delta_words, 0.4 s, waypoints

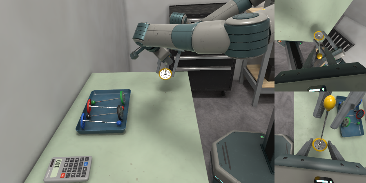R 106 505 996, -28 90 -34, -94 -18 29, 66. L 106 404 938, 37 66 66, -54 -42 73, 40. Camera 609, -4 52 85, 100 7 0

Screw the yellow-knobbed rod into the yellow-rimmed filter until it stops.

R left 23 down 4 tipaway 13 cw 2 tipright 9 close 10 L left 40 down 7 near 34 tipnear 6 ccw 26 tipright 7
